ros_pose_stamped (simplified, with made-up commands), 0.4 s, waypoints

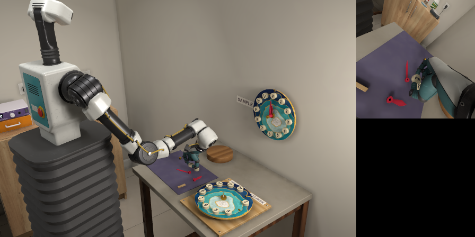R 465 -275 835, -1 0 -100, 17 99 0, 12, tips 17 27 107, 18 65 108, 6 45 63, -10 43 56, -22 42 51. Base. Camera -583 -1231 1729, 65 64 -41, 69 -72 -4
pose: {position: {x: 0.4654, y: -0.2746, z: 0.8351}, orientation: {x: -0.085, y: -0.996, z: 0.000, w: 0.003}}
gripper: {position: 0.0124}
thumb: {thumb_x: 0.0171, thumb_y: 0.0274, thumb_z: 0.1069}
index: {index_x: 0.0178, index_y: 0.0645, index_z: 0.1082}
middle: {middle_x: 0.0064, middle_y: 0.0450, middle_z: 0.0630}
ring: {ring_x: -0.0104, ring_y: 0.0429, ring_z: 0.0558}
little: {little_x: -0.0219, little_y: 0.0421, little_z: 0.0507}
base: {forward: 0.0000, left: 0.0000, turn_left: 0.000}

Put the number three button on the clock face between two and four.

pose: {position: {x: 0.4405, y: -0.3462, z: 0.8506}, orientation: {x: -0.390, y: -0.921, z: -0.001, w: 0.004}}
gripper: {position: 0.0000}
thumb: {thumb_x: 0.0171, thumb_y: 0.0384, thumb_z: 0.1020}
index: {index_x: 0.0196, index_y: 0.0515, index_z: 0.1011}
middle: {middle_x: 0.0064, middle_y: 0.0450, middle_z: 0.0629}
ring: {ring_x: -0.0107, ring_y: 0.0426, ring_z: 0.0555}
little: {little_x: -0.0214, little_y: 0.0417, little_z: 0.0508}
base: {forward: -0.0001, left: 0.0000, turn_left: -0.001}
